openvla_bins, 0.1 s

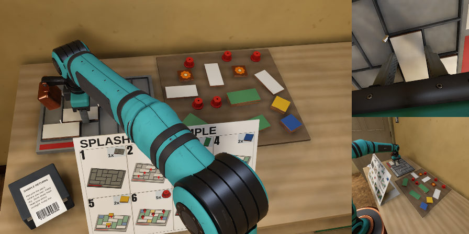R -280 -16 1041, -7 59 81, 15 81 -57, 49. Base. Camera 884, 6 -59 -81

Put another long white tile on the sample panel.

128 128 128 128 128 128 149 128 128 128
